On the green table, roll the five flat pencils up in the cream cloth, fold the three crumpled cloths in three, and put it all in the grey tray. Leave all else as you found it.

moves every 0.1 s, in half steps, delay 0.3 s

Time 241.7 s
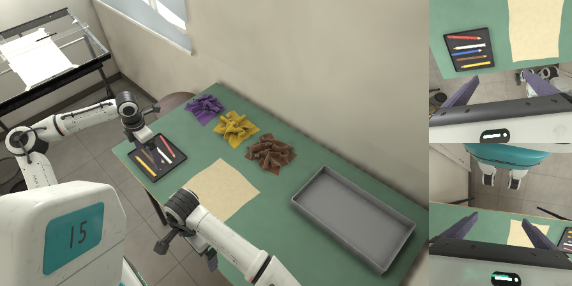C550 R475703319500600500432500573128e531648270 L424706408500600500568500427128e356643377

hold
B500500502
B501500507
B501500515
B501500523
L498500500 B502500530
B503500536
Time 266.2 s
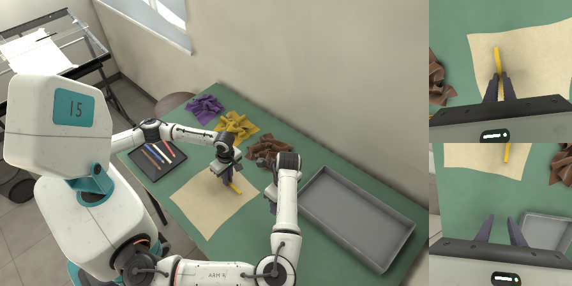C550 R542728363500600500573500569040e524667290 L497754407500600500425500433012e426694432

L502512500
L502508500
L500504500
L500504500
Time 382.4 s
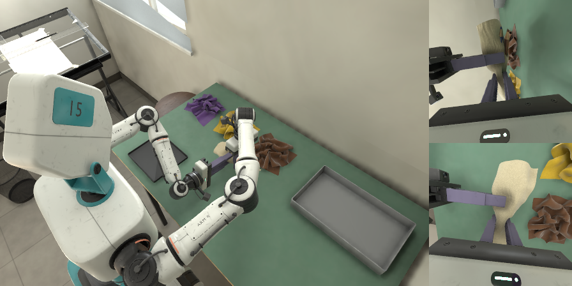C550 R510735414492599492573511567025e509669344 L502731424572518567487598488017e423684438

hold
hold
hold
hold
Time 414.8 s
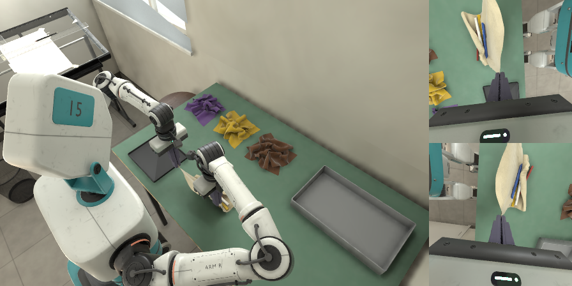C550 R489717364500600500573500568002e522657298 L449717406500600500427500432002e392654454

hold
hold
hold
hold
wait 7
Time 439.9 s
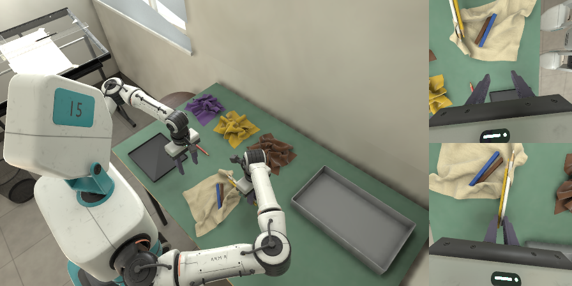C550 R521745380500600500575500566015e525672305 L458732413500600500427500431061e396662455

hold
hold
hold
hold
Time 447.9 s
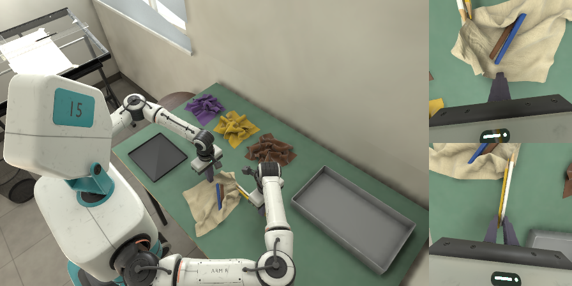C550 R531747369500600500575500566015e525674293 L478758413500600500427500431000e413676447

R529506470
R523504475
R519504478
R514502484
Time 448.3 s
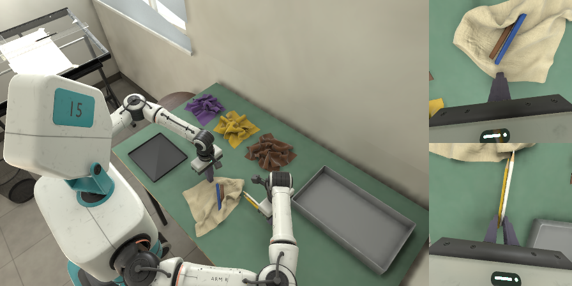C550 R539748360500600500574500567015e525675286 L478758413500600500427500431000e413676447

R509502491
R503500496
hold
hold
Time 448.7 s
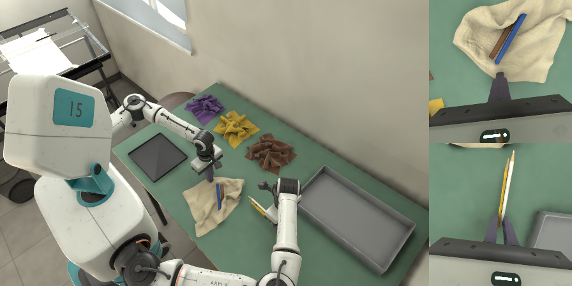C550 R543749355500600500574500567015e524676283 L478758413500600500427500431000e413676447

hold
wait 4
R507502489500498500500
R516506478
R524510465e495500476
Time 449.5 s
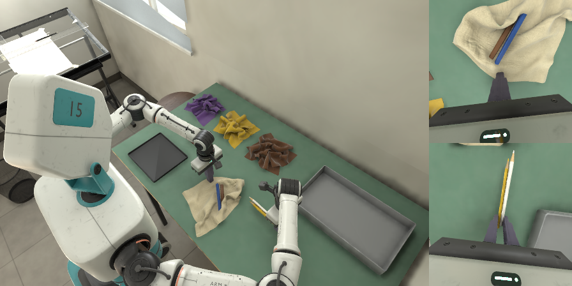C550 R544749354500600500574500567015e524676282 L478758413500600500427500431000e413676447

R529512458e492498471
R527514458 L500502500
R522514465500498500500
R516514478
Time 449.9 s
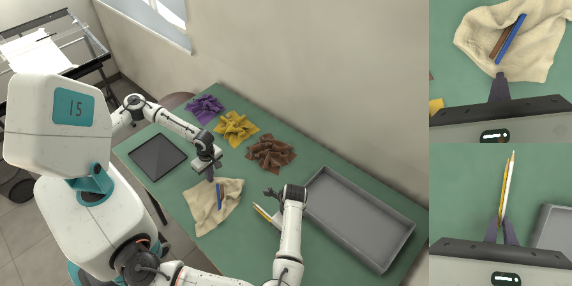C550 R548751349500600500574500567015e523676279 L479758414500600500427500431000e413676447

R509514487
R503516490
R503514492
R501512494
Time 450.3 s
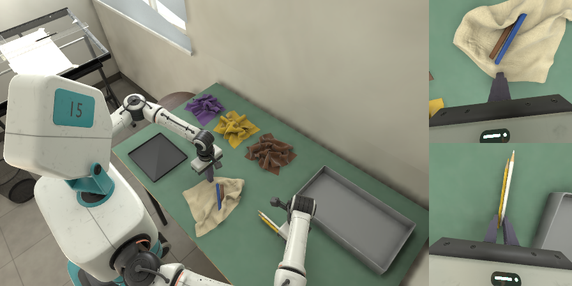C550 R552754342500600500573500568015e522677274 L479758414500600500427500431000e413676447

R502508496
hold
hold
hold
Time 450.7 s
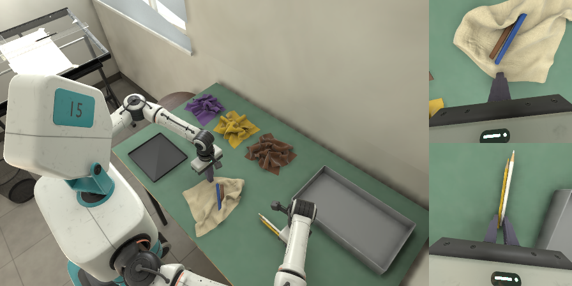C550 R552757340500600500573500568015e522678273 L479758414500600500427500431000e413676447

R500500500500498500511
hold
hold
hold
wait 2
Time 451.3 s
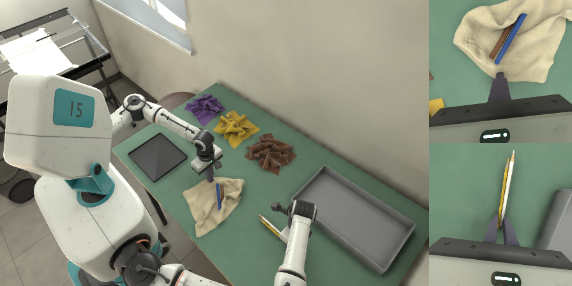C550 R553757340500600500573500569015e522678273 L479758414500600500427500431000e413676447

hold
hold
R500494500 L500494500
R498484500 L500486500500502500500
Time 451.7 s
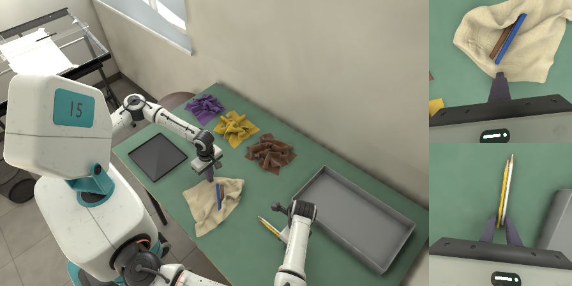C550 R553757340500600500573500569026e522678273 L479758414500600500427500431000e413676447

R498474502 L500476500500506500500
R498468502 L500470500500506500500
R496466502 L500468500500506500500
R496470502 L500470500500510500510
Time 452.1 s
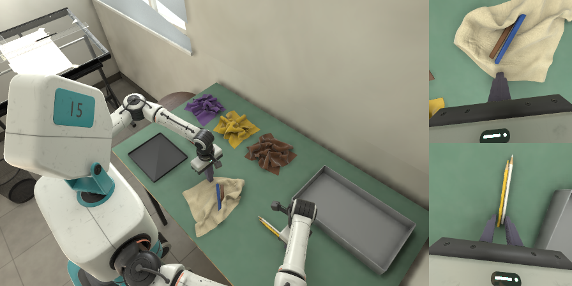C550 R553756340500600500573500569026e522677272 L478757413500600500427500432000e413676447

R489476505 L502474498500512500506
R477480511502500502495 L502480498500514500510
R464482516 L505482493500516500500
R450482522504502503490 L509480491500520500518
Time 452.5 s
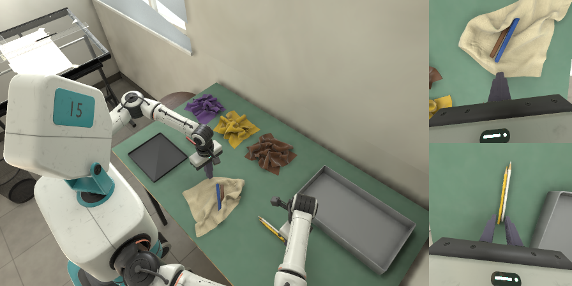C550 R552749341500600500573500569026e521676272 L479750413501600500423501436000e412673448

R437484530505500505500 L509480491500524502500
R429484533507500507494 L511482491500526502514e513488488
R424484537507500507500 L513482488500528500500e511484489
R422486536507500507500 L510484487500528500509
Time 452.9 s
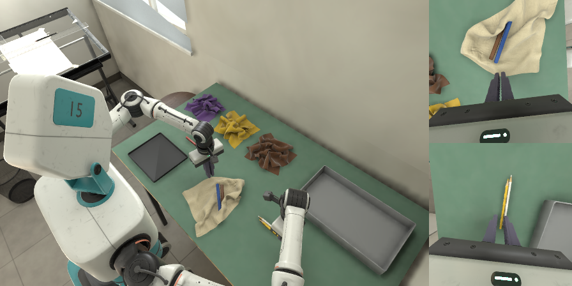C550 R544744344499600502573500568016e521675271 L480745412501600500415501447017e413671447

R424486535507500507500e504492514 L511486489500526500500
R427488533507500507490e504490514 L513486488500524500508
R437492530507500507500e503494512 L511488489500520498500
R447494525505500507500 L509492491500518498500
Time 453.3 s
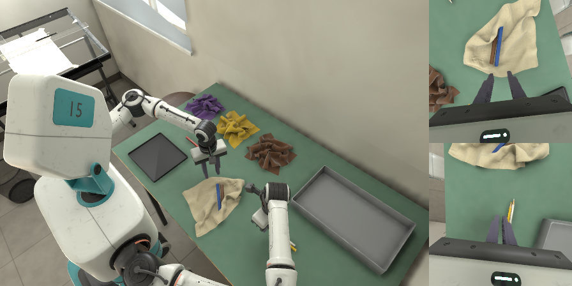C550 R527741352494600507573499568010e521674273 L482741410500600500406500466040e416669444

R460494519 L507494493500514500500
R475496511502500502500 L503496496500508500500
R489498505
L500498500500500500503
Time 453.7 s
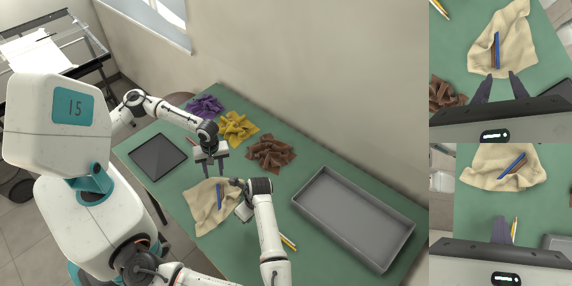C550 R513739359489599511573500568000e522672276 L484739407500600500402500482048e418667442

hold
hold
R500500500
hold
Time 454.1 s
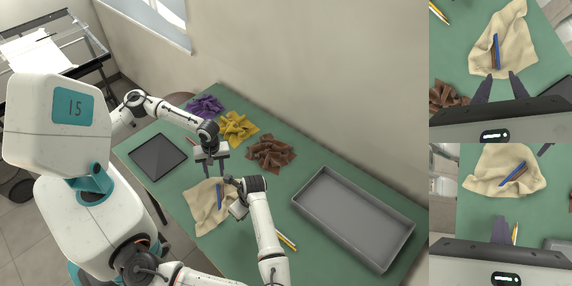C550 R510738360489599512573500568000e523672277 L485738407500600500401500486048e418667442

hold
hold
R484506502502500502500 L502506498500502500500
R464512502502500504500 L505514493500504500496
R440518505504500503500 L509522491500506500500
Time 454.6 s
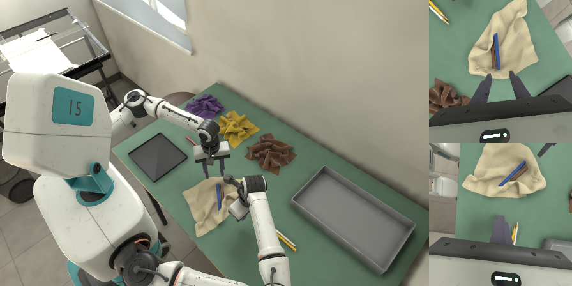C550 R510738360489599512573500568000e523672277 L485738407500600500401500485051e418667442

R420524507505500505500 L510528487500508500493
R412528506505500505500 L510534485500508500500
R414532506507500505500e504504514 L512536486500508500500
R426532505505500505500e504506520 L511534489500506500500
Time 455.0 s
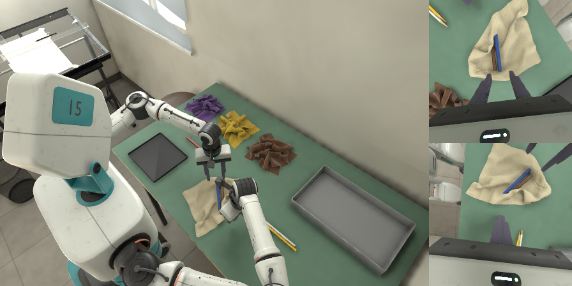C550 R502741361487598514573500568000e523673277 L486741406500600500401500488051e420669441

R444528505502500504500 L507530491500504498500
R464528502 L503528494
R480530502 L502528496
R488530501 L502524498
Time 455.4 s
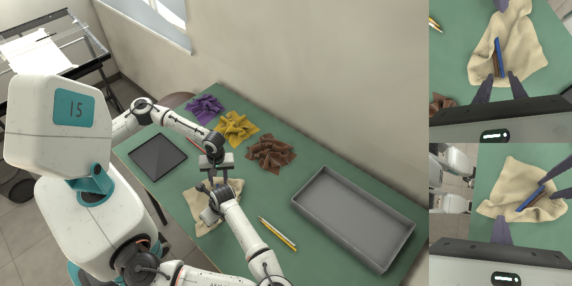C550 R483748362483597518573500568000e524675281 L489749402500600500400500494044e423674438

R492528501 L500522498
R494522499 L500518500
R496516500 L502512500
L500506500500500500497
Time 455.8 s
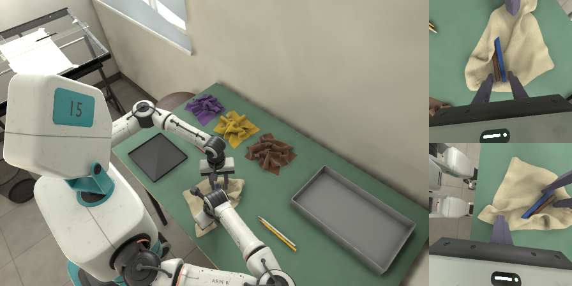C550 R478755363483597518573500568000e524678284 L489755401500600500400500495044e423677437

L500502500500500500496
L500500500500500500509
hold
hold
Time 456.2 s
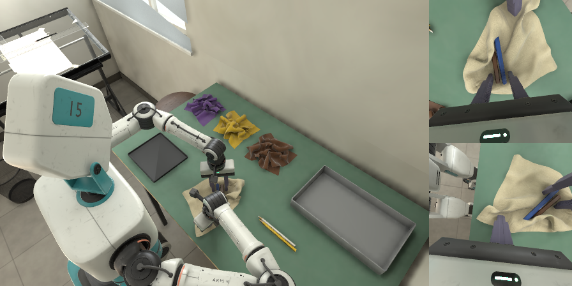C550 R477757363483597518573500568000e525680285 L489757401500600500400500495044e424679437

hold
hold
hold
hold
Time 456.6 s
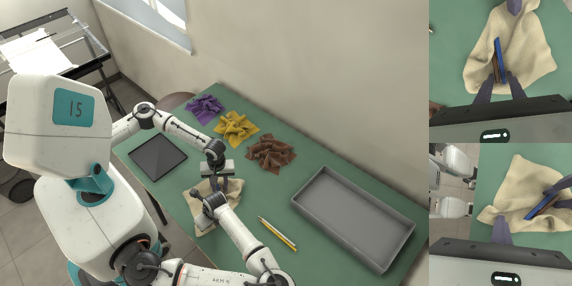C550 R477757363483597518573500568000e525680285 L489757401500600500400500495043e424679437

L500500502500500500497
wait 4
L500500500500500500497
hold
L500500500500500500497
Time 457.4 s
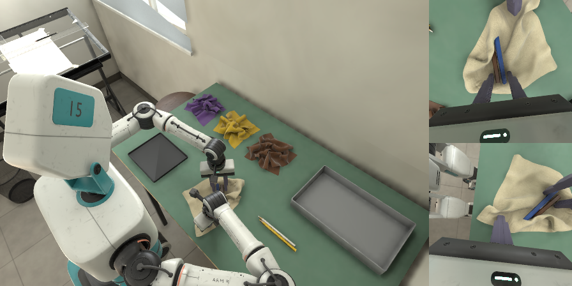C550 R477757363483597518573500568000e525680285 L489757401500600500400500495040e424679437

hold
L500500500500500500497
hold
L500500500500500500497
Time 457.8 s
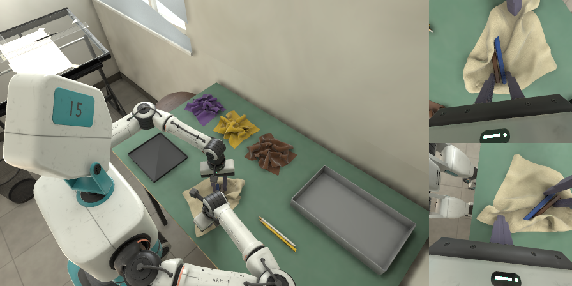C550 R477757363483597518573500568000e525680285 L489757401500600500400500495034e423679437

hold
L500500500500500500497
hold
L500502500500500500497
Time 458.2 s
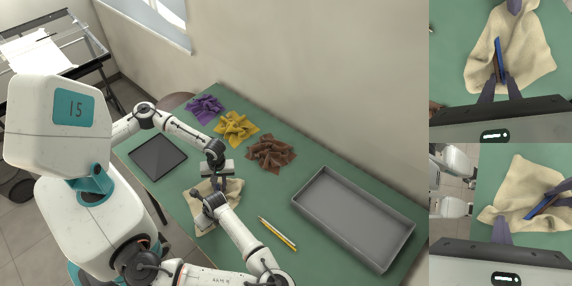C550 R477757363483597518573500568000e525680285 L489757401500600500400500495028e423679437

hold
L500500500500500500497
hold
L500500500500500500497
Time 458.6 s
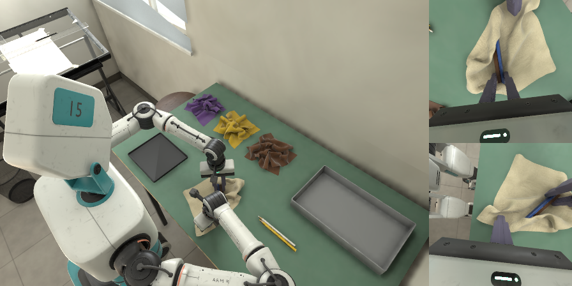C550 R477757363483597518573500568000e525680285 L489757401500600500400500495022e423679437

hold
L500500500500500500497
hold
L500500500500500500497
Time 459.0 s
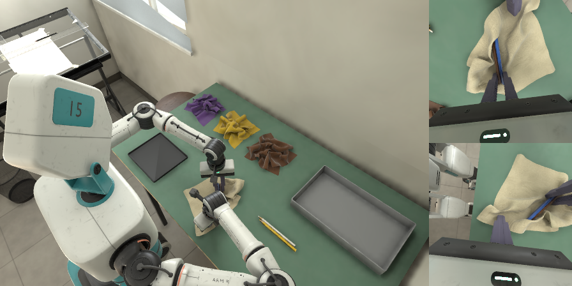C550 R477757363483597518573500568000e525680285 L489757401500600500400500495016e423679437

L500500502500500500497
L500500502500500500497
L500500500500500500497
hold
L500502500500500500497
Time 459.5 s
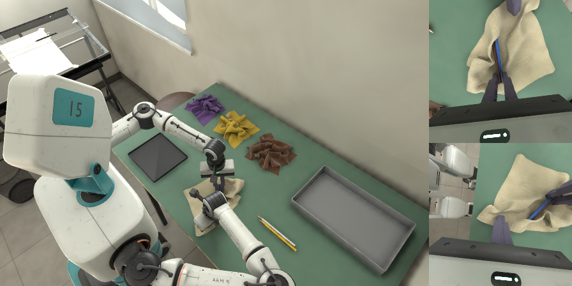C550 R477757363483597518573500568000e525680285 L489757401500600500400500495015e423679437

hold
hold
hold
L502502500
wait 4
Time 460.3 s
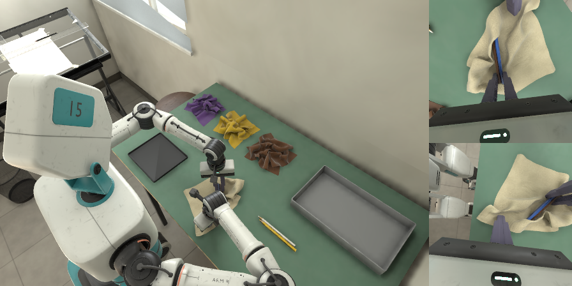C550 R477757363483597518573500568000e525680285 L489757401501600500400501495015e424679437

hold
L500496500
L500492502
L500486502
L500480500
L500478500
L500478502e502480498
